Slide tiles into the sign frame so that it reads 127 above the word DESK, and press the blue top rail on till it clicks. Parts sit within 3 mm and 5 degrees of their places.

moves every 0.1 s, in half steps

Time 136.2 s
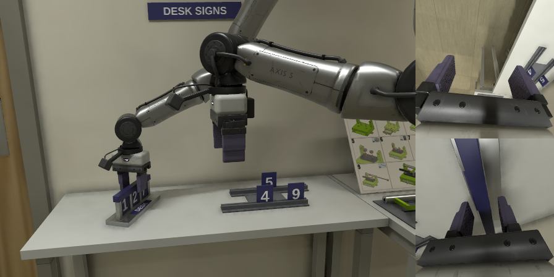C513 R445588478500600500404500529044e515500490 L510542404500600500488500599094e576511359

R500478500
R500456500
R500432500
R500416500
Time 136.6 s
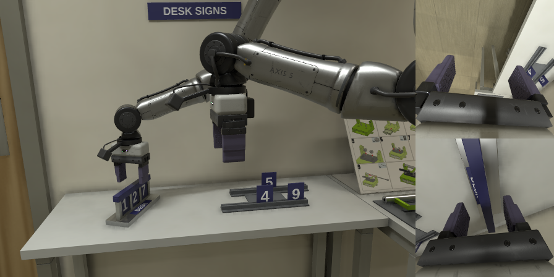C513 R445579478499600500404499529060e520502494 L510542404500600500488500599094e576511359

R500414500e526510519
R500422500
R500442500
R498458502
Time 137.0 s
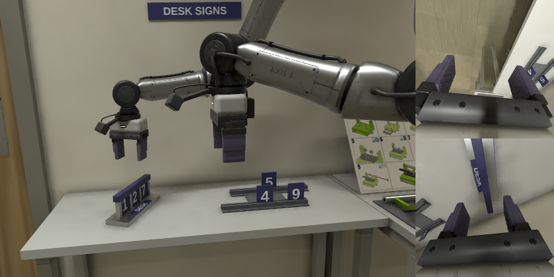C513 R445563478499600500404499529060e524504497 L510542404500600500488500599094e576511359

R500478500
hold
hold
hold
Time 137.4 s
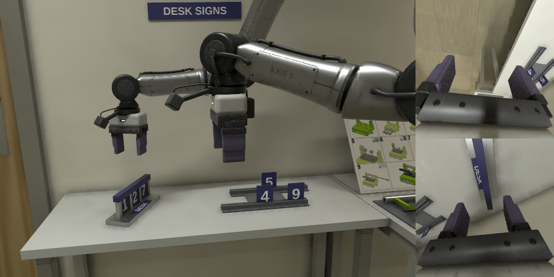C513 R445560478500600500404500529060e524504498 L510542404500600500488500599094e576511359

hold
hold
hold
hold
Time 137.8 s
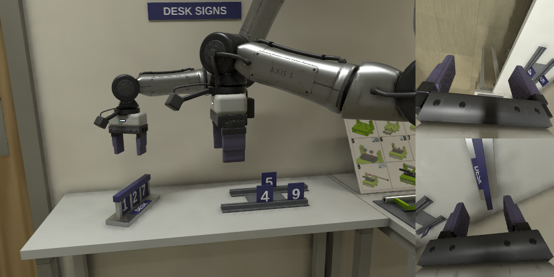C513 R445560478500600500404500529060e524504498 L510542404500600500488500599094e576511359

hold
hold
